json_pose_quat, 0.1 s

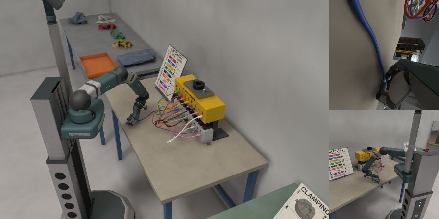R 245 338 822, -74 -17 -65, 23 -97 0, 3, tips 18 33 106, 18 59 108, 6 44 73. Base. Camera 516 -1315 2060, 0 83 -56, 100 0 -1
{"arm": {"position": [0.245, 0.338, 0.822], "rotation": [0.049, 0.901, 0.104, -0.418], "gripper": 0.003, "thumb": [0.018, 0.033, 0.106], "index": [0.018, 0.059, 0.108], "middle": [0.006, 0.044, 0.073]}, "base": [0.000, 0.000, 0.000]}

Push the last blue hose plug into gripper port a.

{"arm": {"position": [0.245, 0.339, 0.828], "rotation": [0.048, 0.901, 0.105, -0.419], "gripper": 0.000, "thumb": [0.019, 0.052, 0.095], "index": [0.022, 0.040, 0.095], "middle": [0.006, 0.044, 0.070]}}
